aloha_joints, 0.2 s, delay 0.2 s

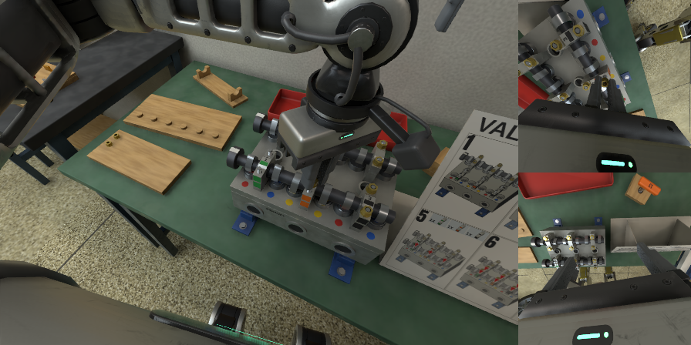R joints 129 33 -109 82 -59 98 -134, 468 -178 359, 0 0 -100, 0 -100 0, 110. L joints 97 14 -89 112 -82 90 136, 322 -11 193, 0 0 -100, -62 78 0, 12. Torso joints 386. Base. Head 14 53. Camera 111 18 471, 58 15 -80, 25 -97 0
[1.696, 0.253, -1.546, 1.955, -1.439, 1.578, 2.373, 0.11, 2.245, 0.576, -1.905, 1.428, -1.031, 1.710, -2.347, 1.00, 0.386, 0.000, 0.000, 0.000, 0.252, 0.931]

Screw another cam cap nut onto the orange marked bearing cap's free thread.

[1.690, 0.257, -1.554, 1.961, -1.448, 1.572, 2.373, 0.00, 2.245, 0.576, -1.905, 1.428, -1.031, 1.710, -2.347, 1.00, 0.386, 0.000, 0.000, 0.000, 0.252, 0.931]
